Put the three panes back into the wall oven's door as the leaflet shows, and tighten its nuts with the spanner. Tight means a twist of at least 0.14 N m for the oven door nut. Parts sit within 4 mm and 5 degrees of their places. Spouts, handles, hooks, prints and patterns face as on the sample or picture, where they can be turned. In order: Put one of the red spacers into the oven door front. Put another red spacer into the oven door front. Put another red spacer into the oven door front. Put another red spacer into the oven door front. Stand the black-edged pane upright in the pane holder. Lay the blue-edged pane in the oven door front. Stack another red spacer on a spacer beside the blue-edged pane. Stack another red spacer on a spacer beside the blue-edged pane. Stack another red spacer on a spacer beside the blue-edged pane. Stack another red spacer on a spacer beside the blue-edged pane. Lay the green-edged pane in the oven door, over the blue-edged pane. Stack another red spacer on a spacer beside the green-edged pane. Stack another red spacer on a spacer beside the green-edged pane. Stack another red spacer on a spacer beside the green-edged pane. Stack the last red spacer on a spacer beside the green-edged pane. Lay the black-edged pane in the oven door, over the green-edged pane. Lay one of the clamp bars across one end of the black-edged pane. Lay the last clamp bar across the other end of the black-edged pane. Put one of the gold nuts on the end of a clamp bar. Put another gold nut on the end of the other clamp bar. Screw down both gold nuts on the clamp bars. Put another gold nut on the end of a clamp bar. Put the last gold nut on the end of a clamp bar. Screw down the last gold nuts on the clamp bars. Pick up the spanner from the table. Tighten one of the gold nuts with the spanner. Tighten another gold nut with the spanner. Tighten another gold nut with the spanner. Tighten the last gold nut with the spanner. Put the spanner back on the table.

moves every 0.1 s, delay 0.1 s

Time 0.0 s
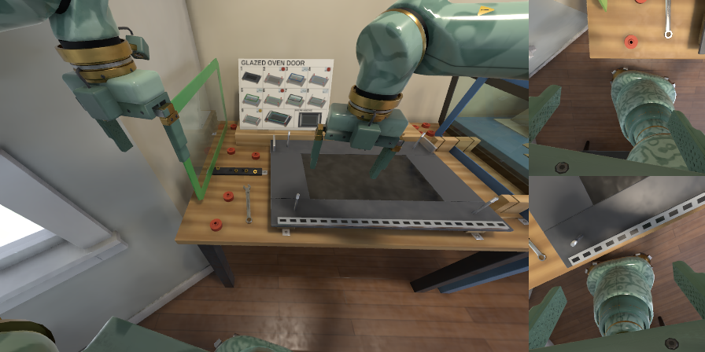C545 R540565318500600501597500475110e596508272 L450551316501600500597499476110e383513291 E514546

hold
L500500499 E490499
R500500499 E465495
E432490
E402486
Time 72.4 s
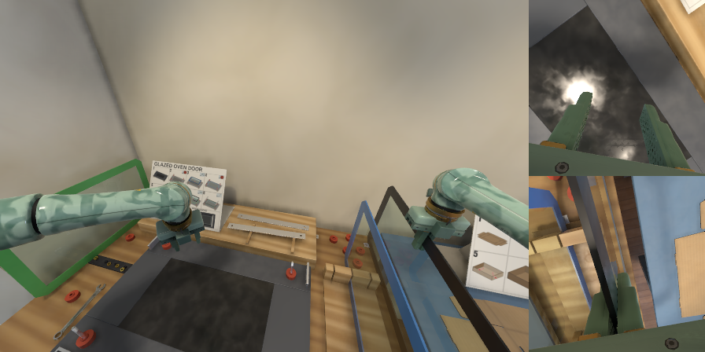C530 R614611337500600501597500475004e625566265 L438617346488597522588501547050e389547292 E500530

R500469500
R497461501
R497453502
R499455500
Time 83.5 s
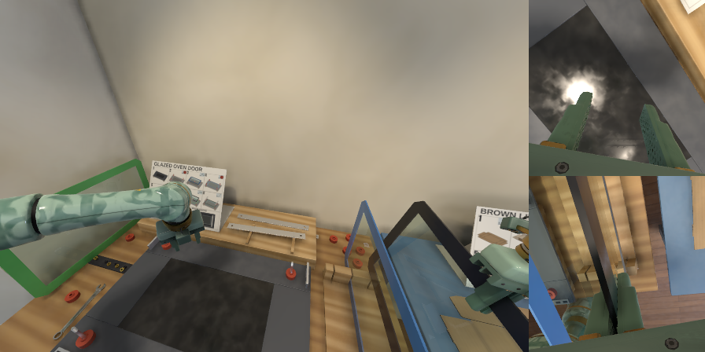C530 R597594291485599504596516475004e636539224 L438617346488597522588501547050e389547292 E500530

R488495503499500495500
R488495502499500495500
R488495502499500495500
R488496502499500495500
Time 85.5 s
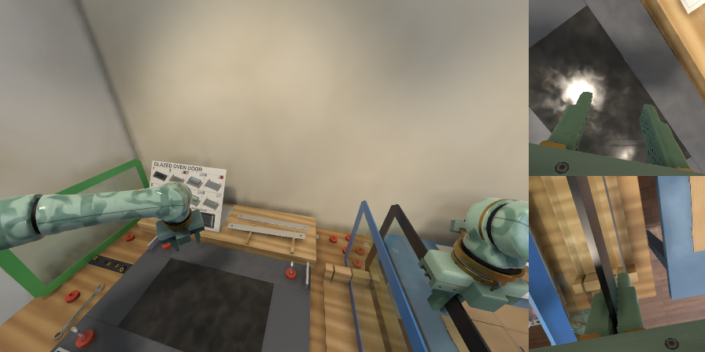C530 R586602295500600501597500475004e635551242 L438617346488597522588501547050e389547292 E500530

R500507498
R500507497
R500504498
R500498498
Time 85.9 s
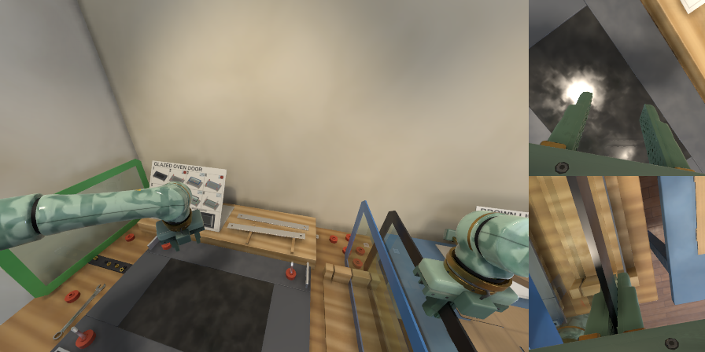C530 R586608295500600502597500475004e635552241 L438617346488597522588501547050e389547292 E500530

hold
hold
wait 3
R499493498
hold
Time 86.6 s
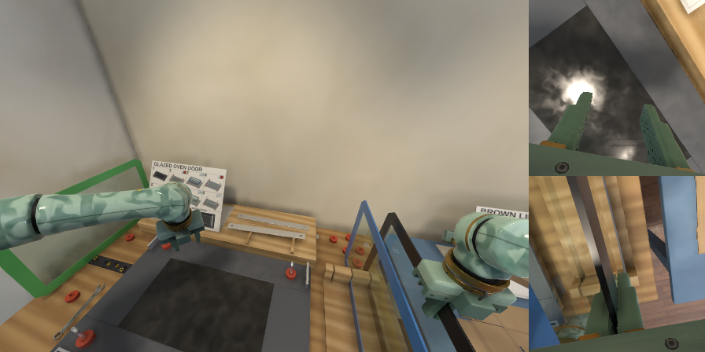C530 R586608294500600501597500475004e635553241 L438617346488597522588501547050e389547292 E500530

hold
hold
R500500499500500500528
hold
hold
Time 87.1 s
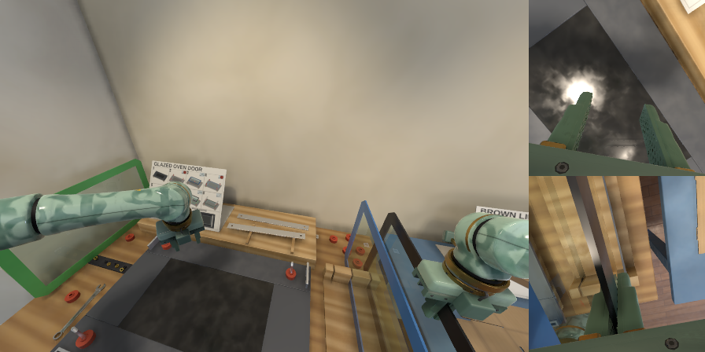C530 R586609295500600501597500475004e635553241 L438617346488597522588501547050e389547292 E500530

hold
hold
hold
hold
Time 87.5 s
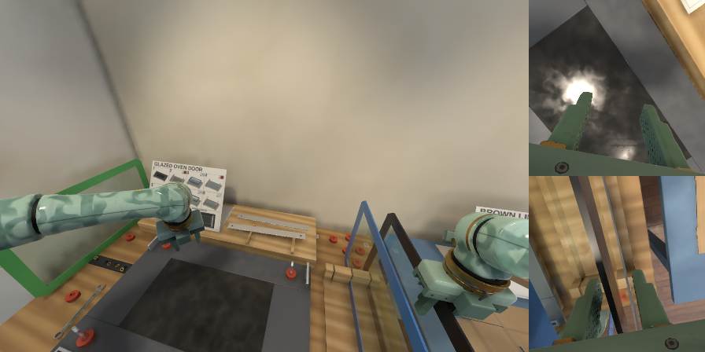C530 R586608295500600501597500475032e636553242 L438617346488597522588501547050e389547292 E500530

hold
hold
R499493499 L505502498500503500540
R500485499 L511506497500506500540
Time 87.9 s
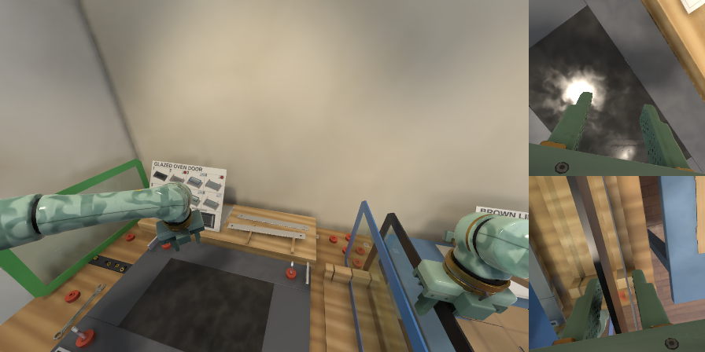C530 R586608294500600501597500475032e636553242 L438617346488597522588501547050e389547292 E500530

R500476500 L519511496500510500535
R500469500 L525515495501514500500
R500468500 L529518493501517500500
R500469500 L532519493501518500500
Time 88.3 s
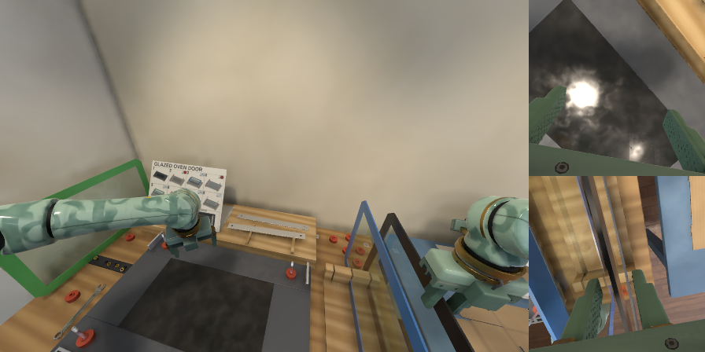C530 R586598294500600501597500475032e636551242 L446622345491597524594501533100e392551294 E500530

R500476500 L533519493501518499500
R500484500 L532519492500518499500
R500491499 L532520492500518500500
L532519493501518500500
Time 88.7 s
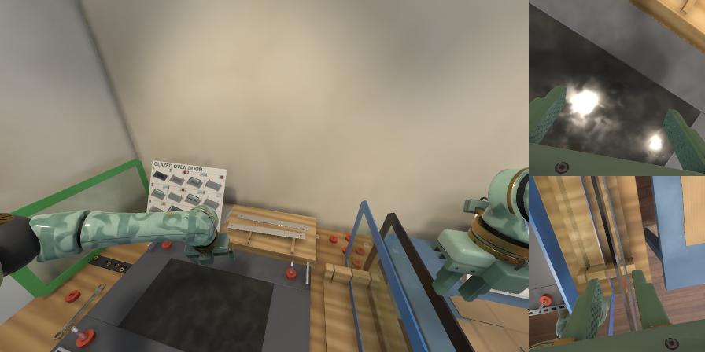C530 R586587294500600501597500475032e635549244 L461631342498597526600500505100e399557298 E500530

L533519492501518499500
R500500500 L532519492501518499500
L532519492501518500500
L532519492500518500500
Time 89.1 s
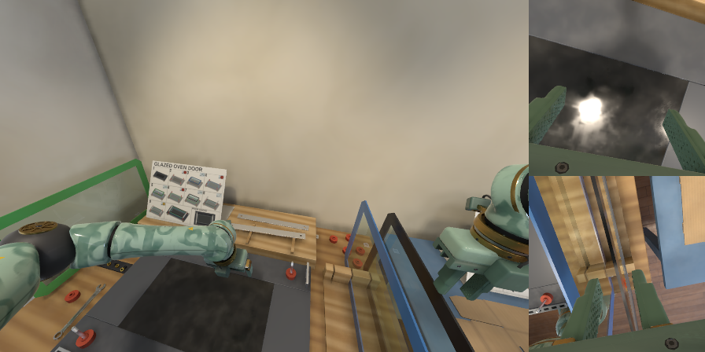C530 R586587294500600501597500475032e635549244 L475640338506596526597500477100e408565300 E500530

L533519492500518499500
L532519492501517499500e522512503
L529518492501516499500
L526515493501515499500
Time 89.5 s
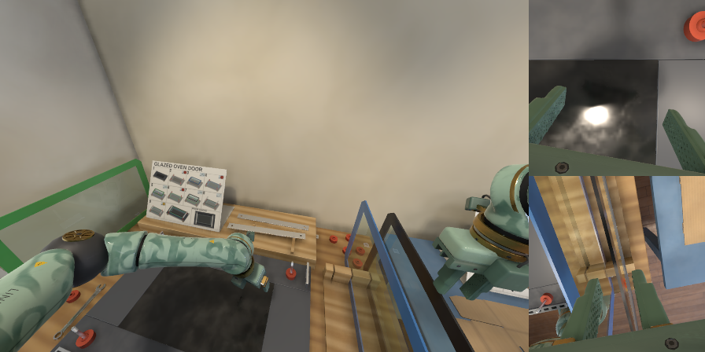C530 R586587294500600501597500475032e635549244 L490649335513596524587500452100e418571302 E500530

L519511495501511500500
L513507496500507500500
L506503498
hold
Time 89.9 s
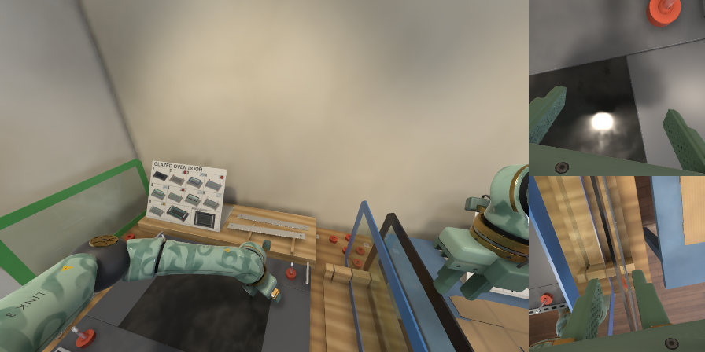C530 R586587294500600501597500475032e635549244 L499655332517596522578501437100e425575302 E500530

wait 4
R500500500
hold
hold
R500499500
R500496500e500495500 L500495500e499500497
R500489499e500488500 L500488500e498497494
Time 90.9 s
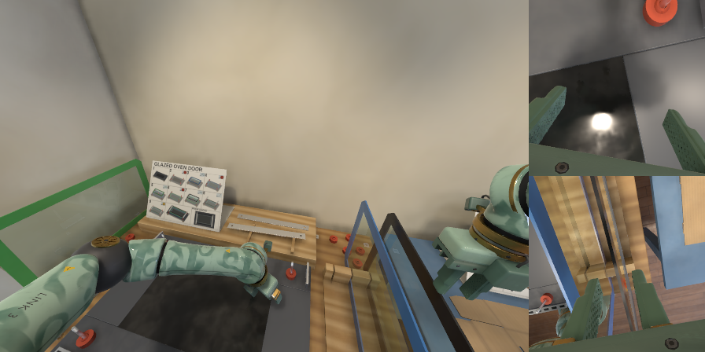C530 R586587294500600501597500475032e635549244 L499655332517596521577500437100e425575302 E500530

R499482499e499482499 L500482500501500500500e498492493
R499477499e499480500 L500477499e498488493
R500474499e499479501 L500474500e498486493
R500477500e499479500 L500476500e499485494
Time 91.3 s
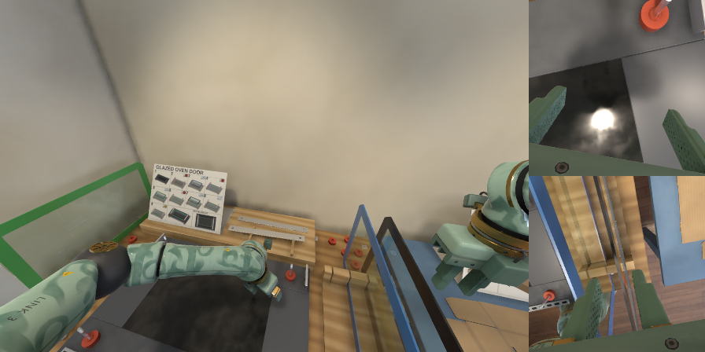C530 R586586296500600501597500475032e635549246 L499654334517596522577501437100e424578301 E500530

R500481500e499481500 L500480500e500485495
R500480500e499481500 L500481500e500486495
R500481499e499481500 L501482500e501486495
R499482499e500481499 L500482500e501486495
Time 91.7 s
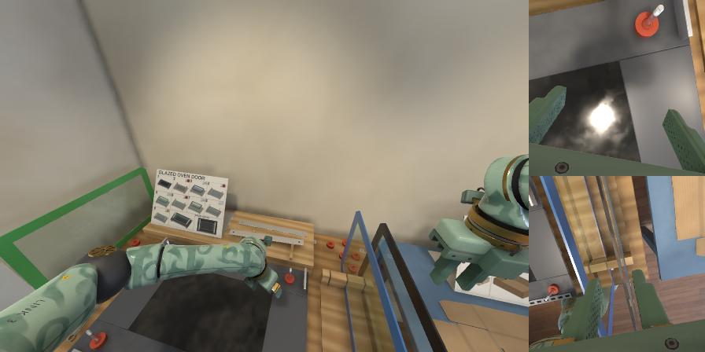C530 R586585298500600500597500475032e635548247 L499653336517596522577501437100e424581300 E500530

R499481500e499480500 L500480500e500486495
R500481500e500481500 L500481500e500486495
R500481500e500481499 L500482500e500486495
R500481500e500480500 L500481499e500487494
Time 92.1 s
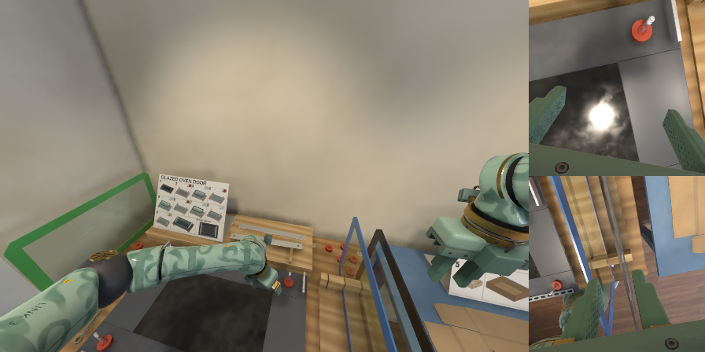C530 R586585299500600501597500475032e635548248 L499653337517596522577501437100e425583299 E500530

R500484500e500481499 L500483499e501489493
R500489499e500483498 L500489500e502492493
R500495499e500490499 Le501499494
hold
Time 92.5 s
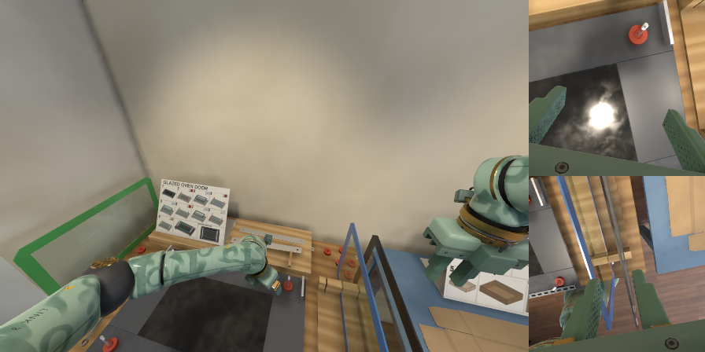C530 R586587300500600501597500475032e635549249 L499655338517596522577501437100e425586298 E500530

L500499500
hold
hold
hold
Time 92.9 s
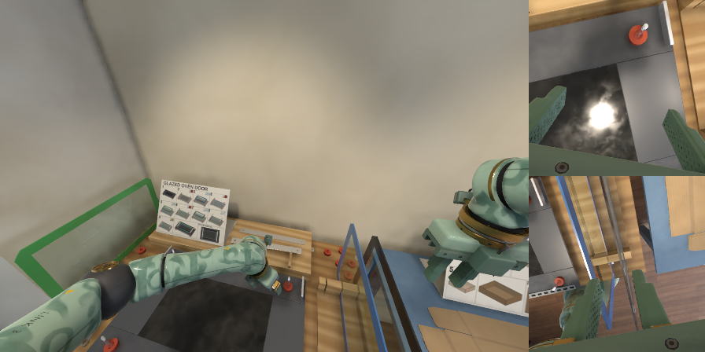C530 R586587300500600501597500475032e635548249 L499655338517596522577501437100e425587297 E500530

B499505497
B498513493
L498499499500500499500 B498522488
R496498499500500499500 B497530484
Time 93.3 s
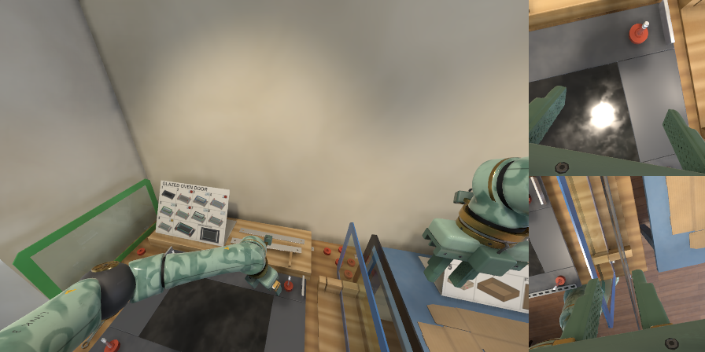C530 R586588300500600501597500475032e635548249 L499655338517596522577501437100e425587297 E500530

B496537480
B495543476
B494547474
B494549473
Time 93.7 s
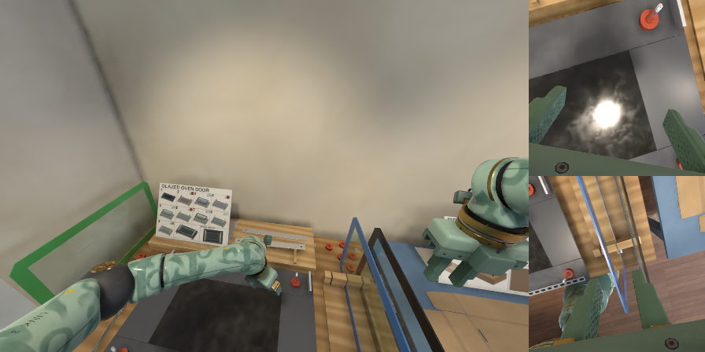C530 R586587300501600500597500475032e637549251 L499655338517596522577500437100e427588296 E500530

B495550473
B495551472
B495548474
B495545475
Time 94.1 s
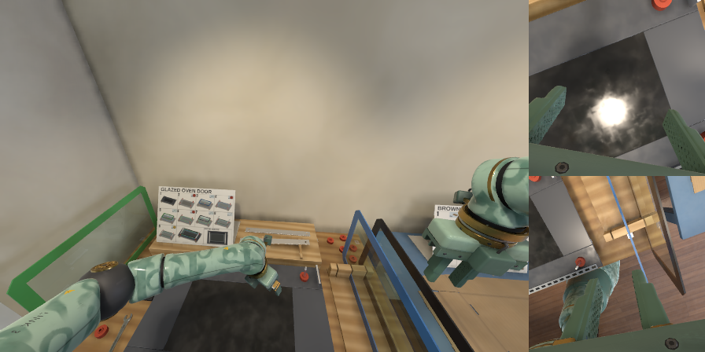C530 R586587300501600500597499475032e637549251 L499655338518596522577500437100e427588296 E500530

B496538479
B496532483
B497523487
B498515491
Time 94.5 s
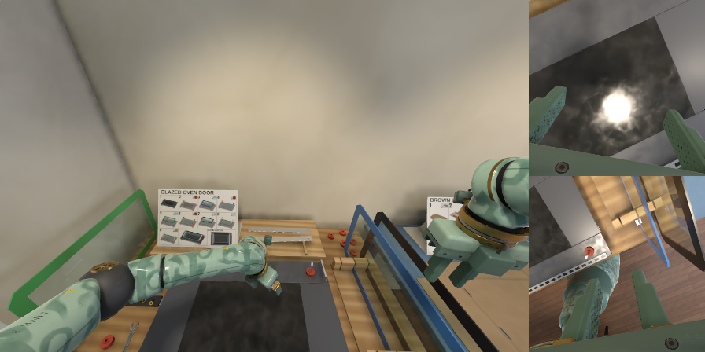C530 R586587300501600501597499475032e636549250 L499655338518596522577500437100e427588297 E500530

B499507496
hold
hold
hold
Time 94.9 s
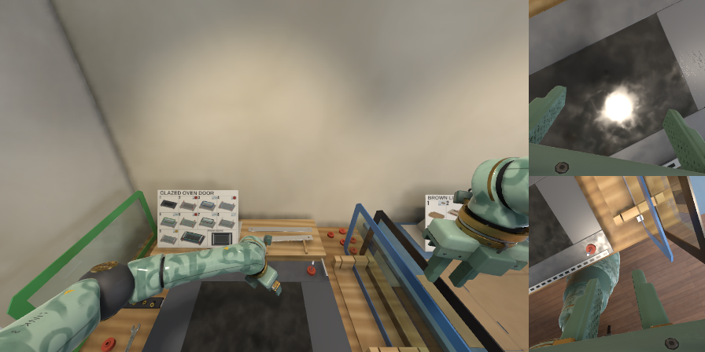C530 R586587300501600500597499475032e635549249 L499655338518596522577500437100e425588297 E500530

hold
hold
R503504506500499500500
R508509514500498500500
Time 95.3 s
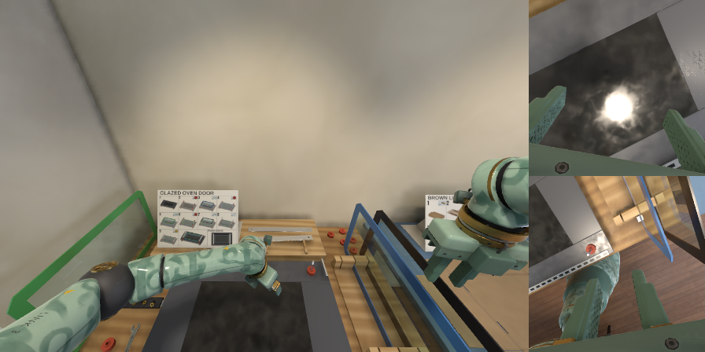C530 R586587300501600501597499475032e635549249 L499655338518596522577500437100e425588297 E500530

R512514523500496500500
R515519531500495500500
R518523536500495500500
R520524539501494500500
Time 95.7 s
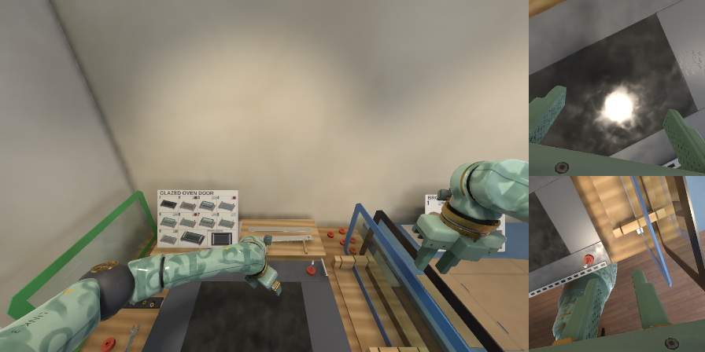C530 R592595312500600500598500481032e633552253 L499655338518596522577500437100e425588297 E500530

R521524540501494500500
R521525540501494499500
R522525541501493499500
R520525540501494500500
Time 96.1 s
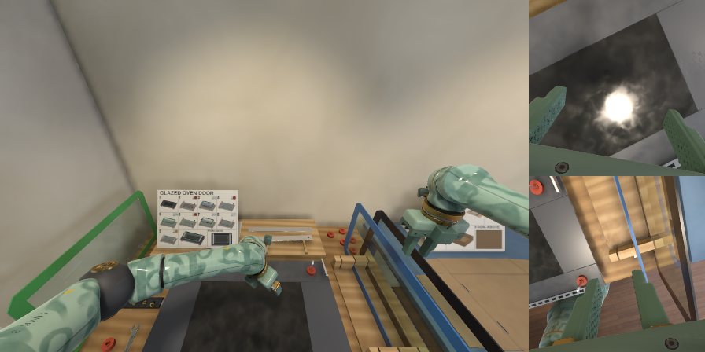C530 R602606329500600499600500490032e629559262 L499655338517596522577500437100e425588297 E500530

R518525536502495500500
R515525529502495499500
R510521517
R504516508501499499500
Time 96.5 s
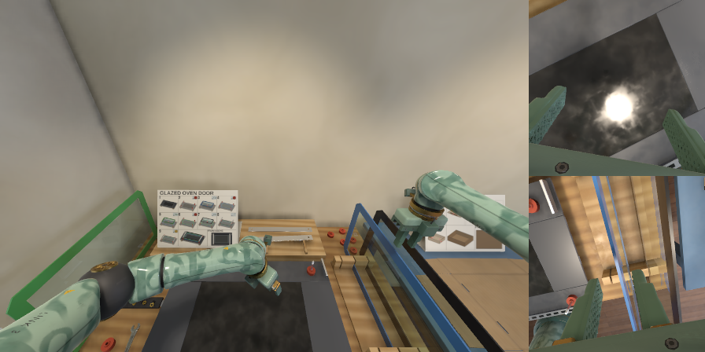C530 R609617343500600500600500498032e622566271 L499655338517596522577500437100e425587297 E500530

R501508502
hold
hold
R502507500
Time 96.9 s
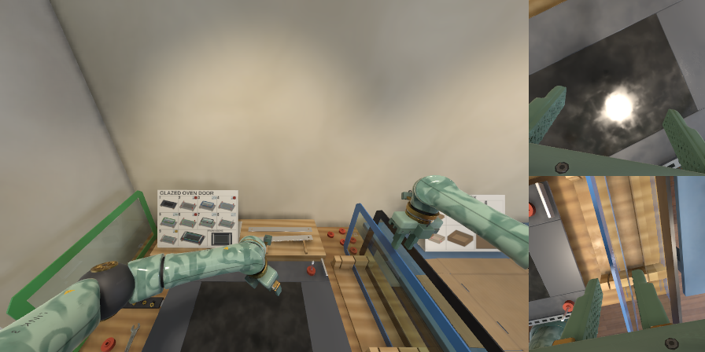C530 R610620345501600500600499498032e620568273 L499655338518596522577500437100e425588297 E500530

R503516500
R502523500
R502528500
R500529500
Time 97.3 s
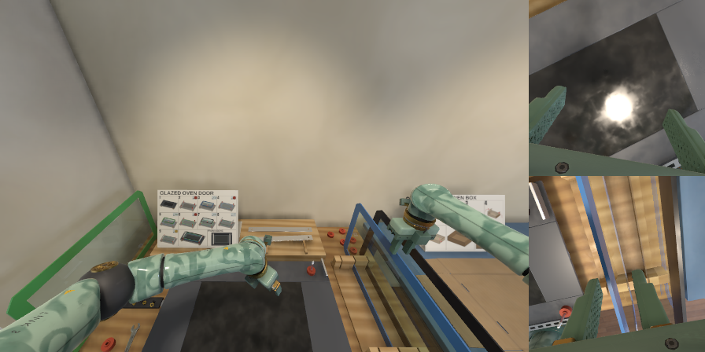C530 R611628345501600500600499498032e619571273 L499655338518596522577500437100e425588297 E500530

R499528500
R500524499
R500518499501499500500
R500509499
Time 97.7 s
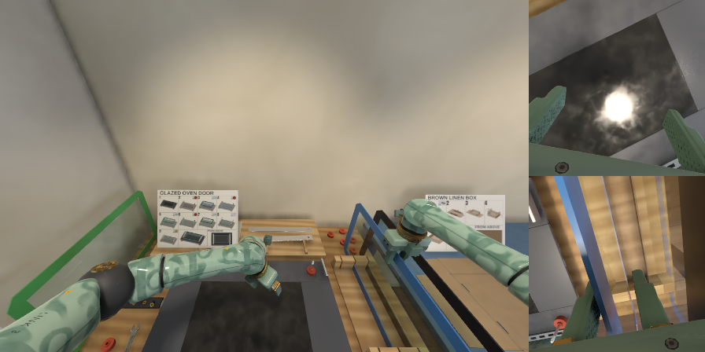C530 R611640345501600500600499499032e617576273 L499655338518596522577500437100e425587297 E500530

hold
hold
R500499500500500500468
hold
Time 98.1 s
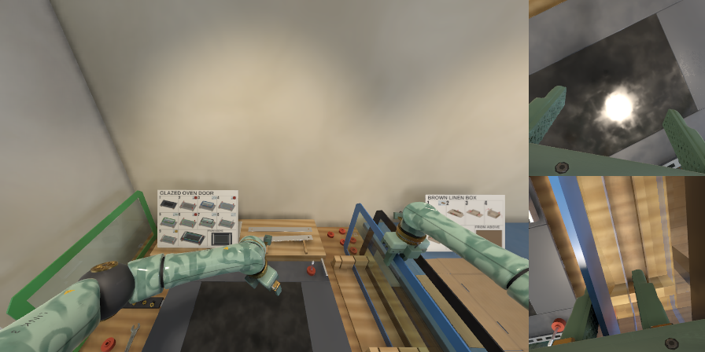C530 R611642345501600501600499499032e616577273 L499655338518596522577500437100e425588297 E500530

hold
hold
hold
hold
R501492499 L498501500
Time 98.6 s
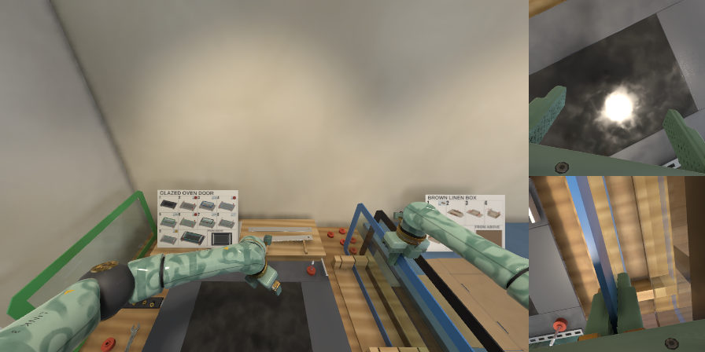C530 R611642345500600501600500499004e616577273 L499655338518596522577500437100e425588297 E500530

R501483499 L496502501500500501500
R501472500
R500464500 L498499498
R499462501
